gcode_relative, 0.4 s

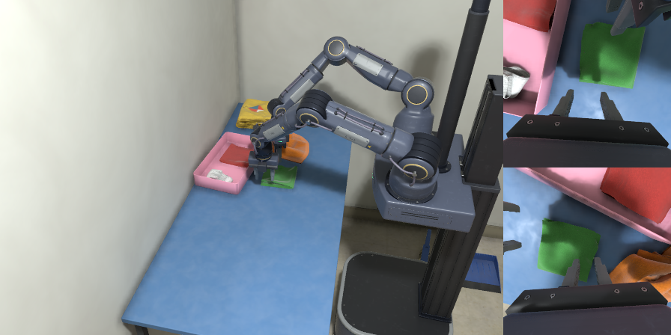R 566 -125 64, -3 7 -100, 41 -91 -8, 28. L 586 16 67, 2 -19 -98, -99 -10 0, 50. Base. Camera 223 1352 1159, 24 -76 -60, -96 -27 -3

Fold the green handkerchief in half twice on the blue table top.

T1 G91 G1 X8.6 Y9.1 Z-7.0 A-2.0 B-0.8 C7.0 S18.0
